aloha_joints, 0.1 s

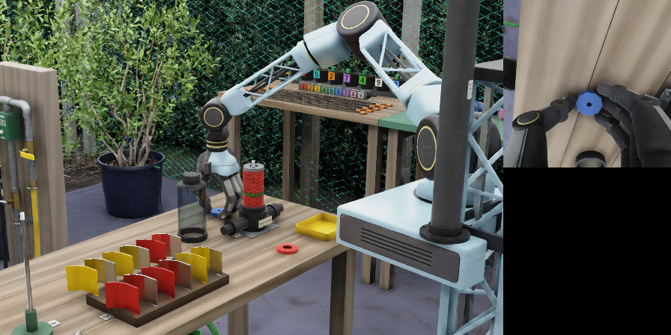R joints 29 65 51 88 -58 56 -164, 808 24 23, 0 0 -100, -92 -39 0, 47, tips 0 -32 175, 30 26 177, 0 38 178, -30 26 177. Torso joints 513. Camera -770 1302 745, 72 -64 -28, -66 -75 0
[0.510, 1.135, 0.882, 1.533, -1.005, 0.981, -2.860, 0.31, 0.000, -0.032, 0.175, 0.030, 0.026, 0.177, 0.000, 0.038, 0.178, -0.030, 0.026, 0.177, 0.513]

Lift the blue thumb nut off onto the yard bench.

[0.509, 1.138, 0.881, 1.532, -1.005, 0.980, -2.860, 0.52, 0.000, -0.052, 0.175, 0.030, 0.042, 0.178, 0.000, 0.056, 0.178, -0.030, 0.042, 0.178, 0.513]
